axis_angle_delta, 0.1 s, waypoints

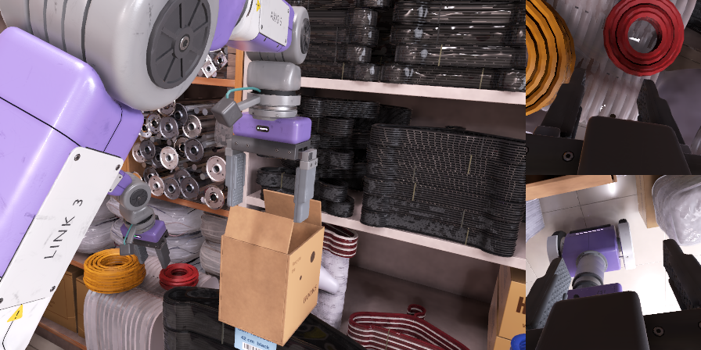R 447 -214 1079, 0 0 -100, 0 -100 0, 94. L 671 211 780, 40 8 -91, 20 -98 0, 53. Camera -37 -465 1264, 85 46 -25, 49 -87 6

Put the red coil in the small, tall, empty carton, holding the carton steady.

right position: 0.0 0.0 0.1
left position: 0.2 0.0 -0.4; rotation: 0.04 -1.00 0.00 0.2; gripper: 5.4
